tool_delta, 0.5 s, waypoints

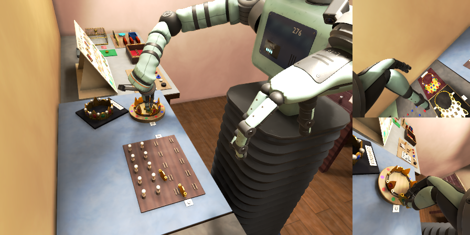R -79 563 803, 1 100 -3, 22 3 97, 0, tips 13 31 105, 20 46 105, 5 43 105. L 128 189 218, 0 100 0, 94 0 35, 81, tips 13 10 103, 18 -89 104, 3 -90 105. Base. Camera 651, 3 61 79, 100 -6 0

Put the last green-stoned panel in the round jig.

R517520517500500481499t500507498i500497500m499496498 L501500500500500500500 B500500500
